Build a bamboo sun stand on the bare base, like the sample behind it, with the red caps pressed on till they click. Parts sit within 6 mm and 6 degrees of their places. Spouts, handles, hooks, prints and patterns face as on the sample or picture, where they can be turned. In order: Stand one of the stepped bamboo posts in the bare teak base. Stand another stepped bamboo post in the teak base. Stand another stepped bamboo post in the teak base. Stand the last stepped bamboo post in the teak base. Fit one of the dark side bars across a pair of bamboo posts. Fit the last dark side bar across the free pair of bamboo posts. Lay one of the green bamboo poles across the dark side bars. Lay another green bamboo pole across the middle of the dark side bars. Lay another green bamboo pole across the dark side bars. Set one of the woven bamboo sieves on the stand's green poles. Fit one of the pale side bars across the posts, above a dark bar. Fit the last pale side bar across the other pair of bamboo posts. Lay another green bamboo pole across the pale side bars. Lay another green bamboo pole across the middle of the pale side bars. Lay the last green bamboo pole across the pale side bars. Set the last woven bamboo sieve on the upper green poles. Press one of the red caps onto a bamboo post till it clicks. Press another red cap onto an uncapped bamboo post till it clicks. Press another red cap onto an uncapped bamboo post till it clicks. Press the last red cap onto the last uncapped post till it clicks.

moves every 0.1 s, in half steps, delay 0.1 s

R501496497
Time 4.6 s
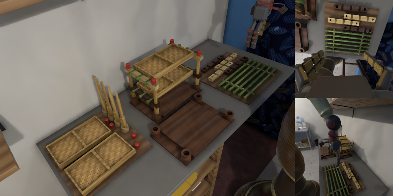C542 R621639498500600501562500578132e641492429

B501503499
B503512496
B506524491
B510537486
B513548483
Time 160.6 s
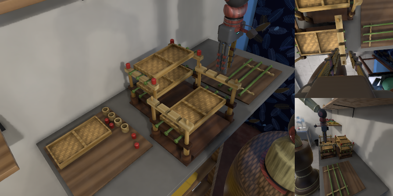C542 R569631440500600501579500561037e593510352

R541514532500532500500
R547524535500538500500
R551532537500540500500
R551536537501538499500
R551540537501538499500
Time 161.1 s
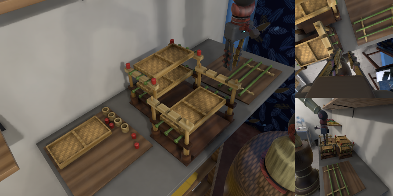C542 R579635449499600500593501537024e593512360

R548542537501540499500
R548542537501540499500
R547542535501540499500
R547544535501540499500
R547546533501540499500
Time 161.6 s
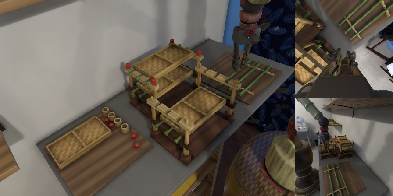C542 R592646459500600500600500504018e595516374

R546546534501538499500
R546544534501538499500
R546546534501540499500
R546548534503540500500
R544550532503540500500
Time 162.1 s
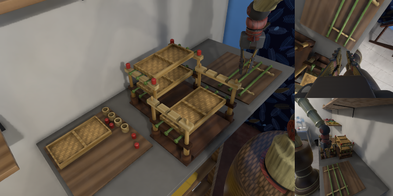C542 R603658468500600500595500470018e599523387

R541550532501540499500
R541552532501540499500
R540554531501538499500
R537560528501536499500
R532568522501534499500
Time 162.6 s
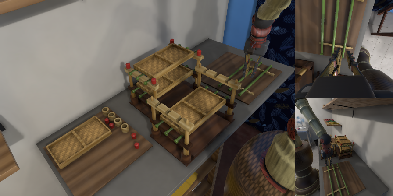C542 R614672477500600500579500439018e605532401

R521564513501526499500
R511550506
R503528500
R499510496503500500500
hold
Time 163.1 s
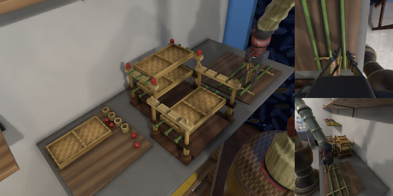C542 R619686481500600500567500426018e608541410

hold
hold
hold
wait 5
R499496496
hold
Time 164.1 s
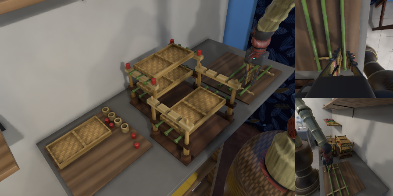C542 R619687481500600501567501426018e608541410

hold
hold
R501508499
R501518499
R502524496
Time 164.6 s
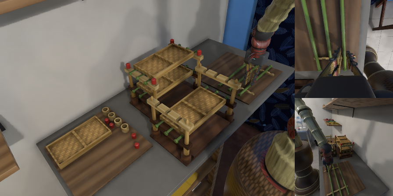C542 R619688481500600501567501426018e608541410

R500520497
R499516496
R500514497
hold
hold
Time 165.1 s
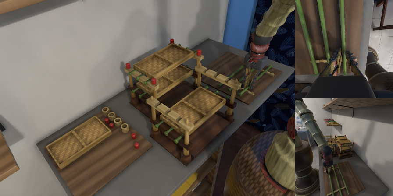C542 R619693481500600501567501426018e608545413

R500496497
R499496496500500500482
hold
hold
hold
hold
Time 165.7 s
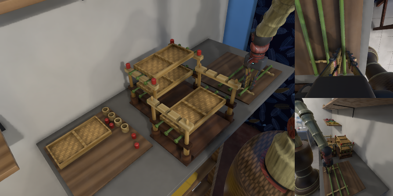C542 R619693481500600501567501426018e609545413

hold
hold
hold
hold
hold
